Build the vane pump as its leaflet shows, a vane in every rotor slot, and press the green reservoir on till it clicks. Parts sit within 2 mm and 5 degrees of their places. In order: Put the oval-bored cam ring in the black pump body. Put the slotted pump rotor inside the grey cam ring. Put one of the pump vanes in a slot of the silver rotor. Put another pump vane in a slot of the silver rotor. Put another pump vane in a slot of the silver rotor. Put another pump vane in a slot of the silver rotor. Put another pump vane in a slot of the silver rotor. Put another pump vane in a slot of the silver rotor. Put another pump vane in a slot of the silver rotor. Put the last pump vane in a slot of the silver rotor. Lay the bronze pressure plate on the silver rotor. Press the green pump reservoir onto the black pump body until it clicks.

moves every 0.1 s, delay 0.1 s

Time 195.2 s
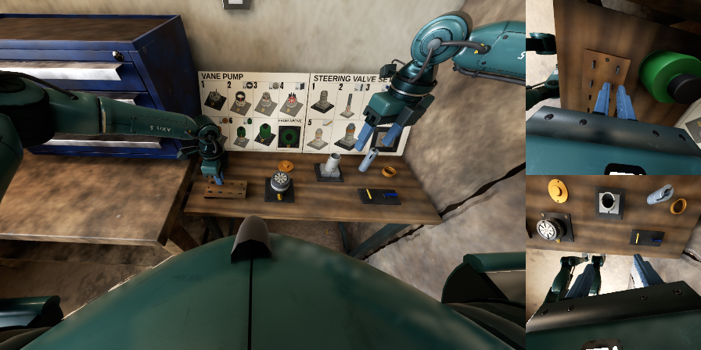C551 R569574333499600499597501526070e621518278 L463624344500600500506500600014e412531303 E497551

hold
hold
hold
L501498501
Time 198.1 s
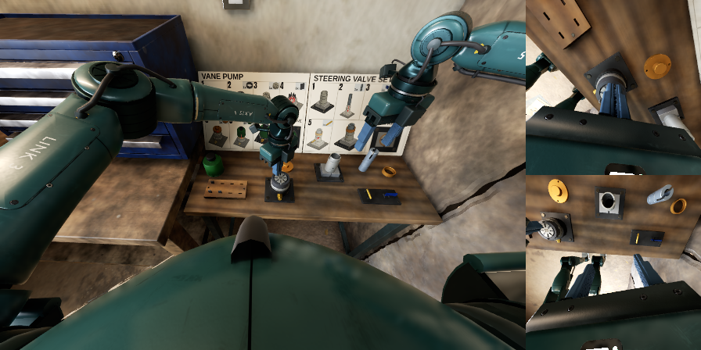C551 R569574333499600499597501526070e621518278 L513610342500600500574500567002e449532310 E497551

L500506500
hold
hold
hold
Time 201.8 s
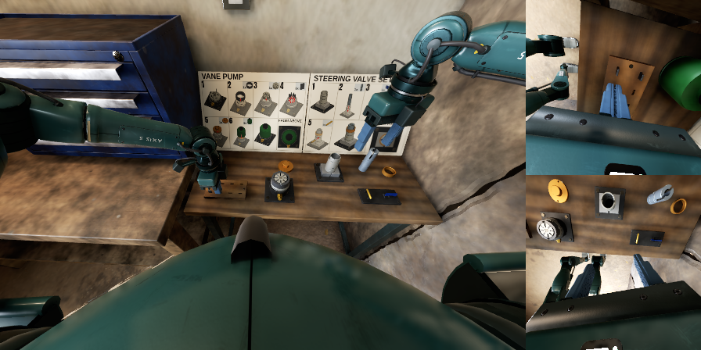C551 R569574333499600499597501526070e621518278 L463624334499600499506501600002e407531301 E497551

L514476501500514500500
L524475501500522500500
L530477501500527500500
L533480502500529499500
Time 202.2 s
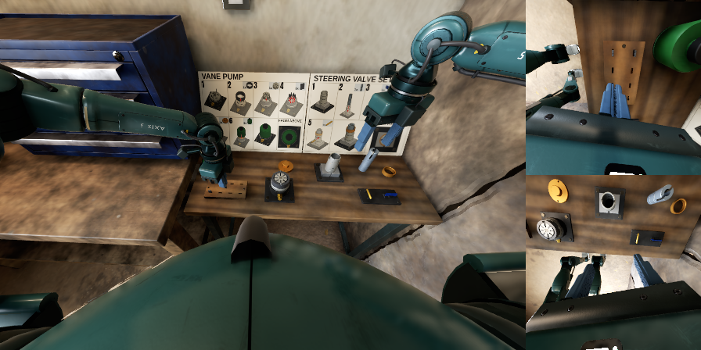C551 R569574333499600499597501526070e621518278 L470614334499600500531500595002e410527302 E497551

L534483502500529499500
L534485501500529500500e527495509
L534487502500529500500e528495508
L535488502500530500500
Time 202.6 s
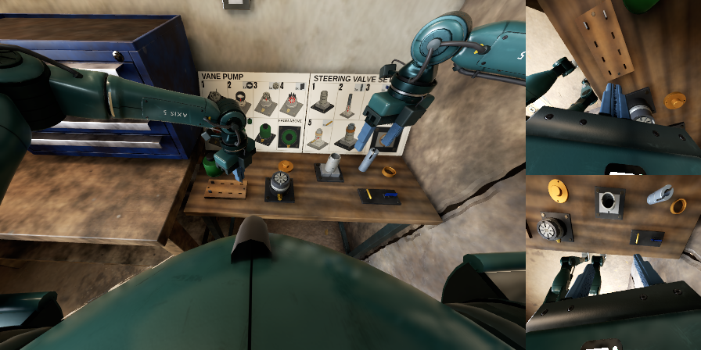C551 R569574333499600499597501526070e621518278 L485607335499600500568501573002e419525305 E497551

L535490502500530499500
L536491501500529499500
L537494501501529500500
L538496502501529500500
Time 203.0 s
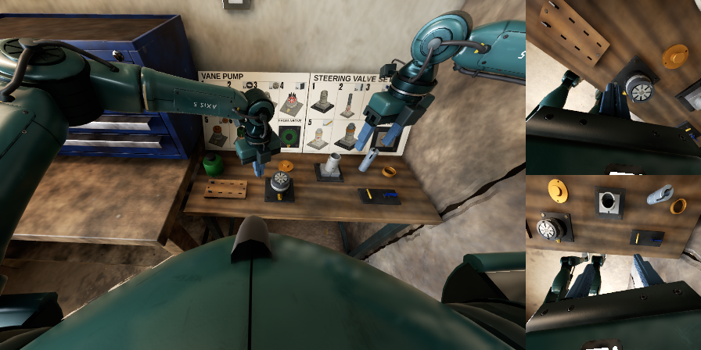C551 R569574333499600499597501526070e621518278 L500603335500600499593501537002e432525308 E497551

L536500502500526500500
L531505501500522500500
L520510501500516499500
L509512501501509499500
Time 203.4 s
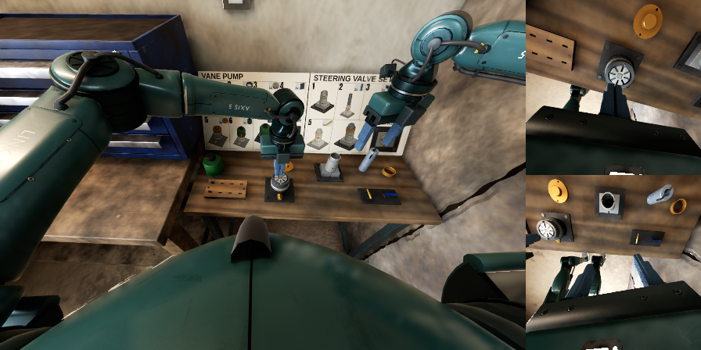C551 R569574333499600499597501526070e621518278 L514603336499600499600501501002e446529310 E497551

L502509500
L501503500500501500500
hold
L500500500
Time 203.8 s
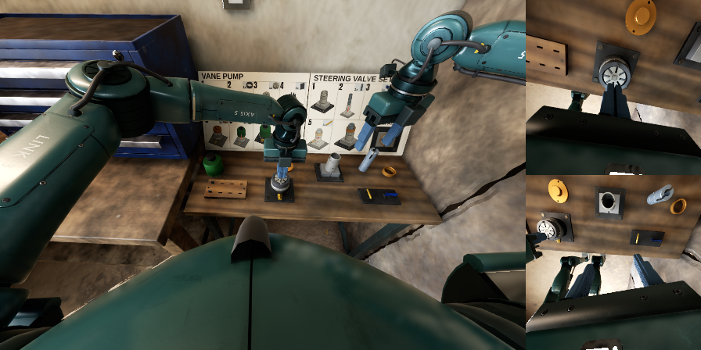C551 R569574333499600499597501526070e621518278 L516606336500600500600500495002e448531310 E497551

hold
L499502500
L500505499501501500500
L500506499
L500506500
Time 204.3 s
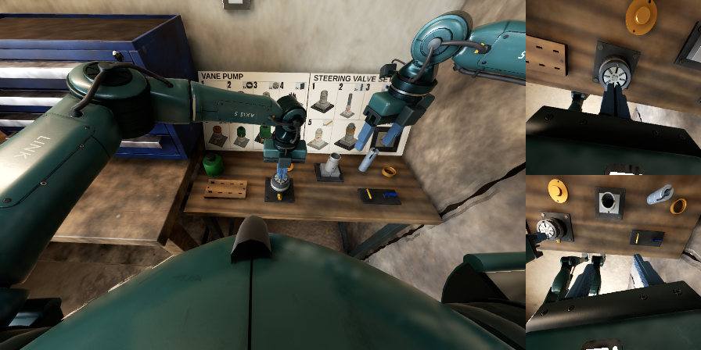C551 R569574333499600499597501526070e621518278 L516607336500600500600500495002e448532310 E497551

L499506500
L500506500
L500506500
L500505500
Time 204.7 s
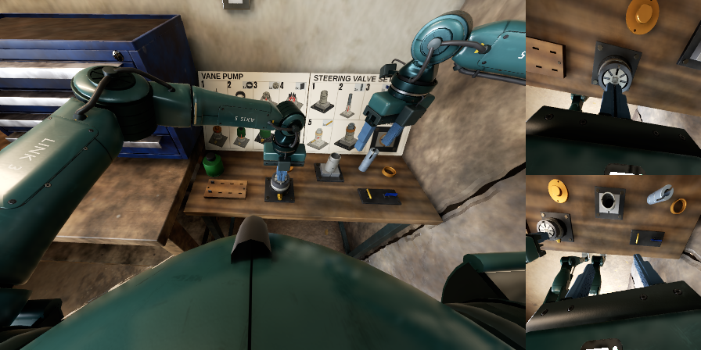C551 R569574333499600499597501526070e621518278 L516610336500600501600500495002e448533310 E497551

L500505500
L500504500
hold
hold
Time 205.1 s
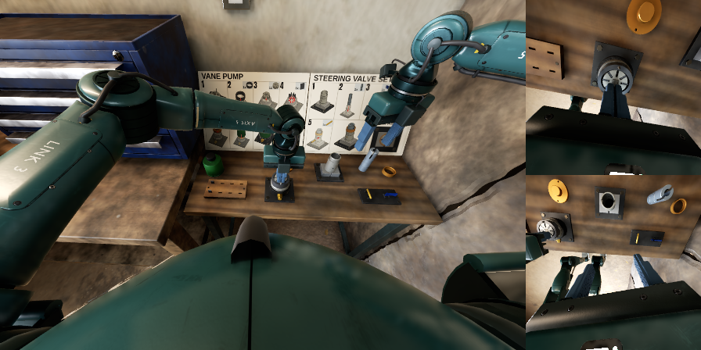C551 R569574333499600499597501526070e621518278 L516612336500600501600500495002e449534310 E497551

L500500500500500500510
L500500500500500500507
hold
L499494500500498500500
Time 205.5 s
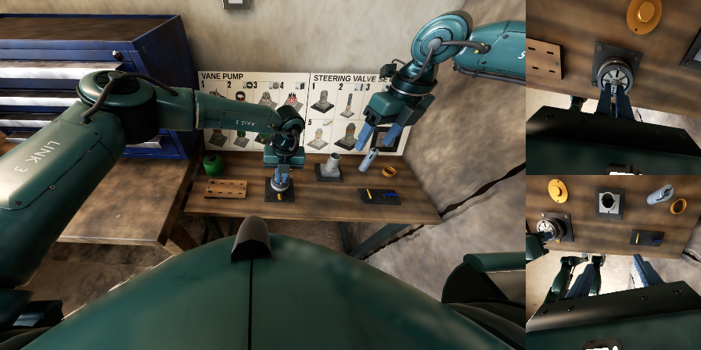C551 R569574333499600499597501526070e621518278 L516612336500600501600500495012e449534310 E497551

L498484500500495500506
L491478502500490500500
L480480503499484500500
L468487504499478500500e473485499
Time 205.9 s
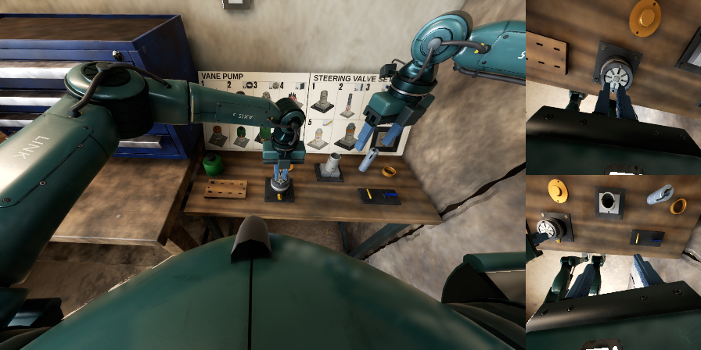C551 R569574333499600499597501526070e621518278 L514607336500600501600500502014e446531310 E497551

L459495506500473500500
L457501506500471500500
L457506505500470500500
L459509505500470500500
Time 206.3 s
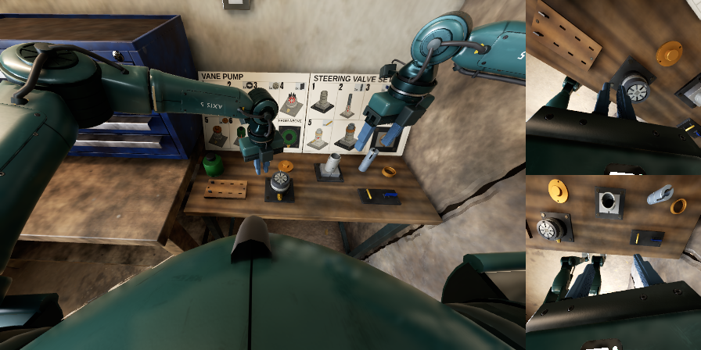C551 R569574333499600499597501526070e621518278 L498604338500600500592500539014e432526309 E497551

L460511505499470501500
L460512505499470501500
L460513505500470500500
L460515505500470500500e475502491
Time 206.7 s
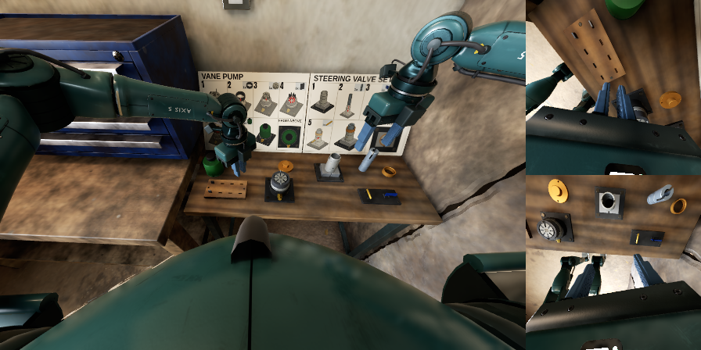C551 R569574333499600499597501526070e621518278 L480608341499600500565501576014e419527306 E497551

L460517506500470500500e478502491
L460518506500471500500
L462519505500474500500
L471518504500481501500
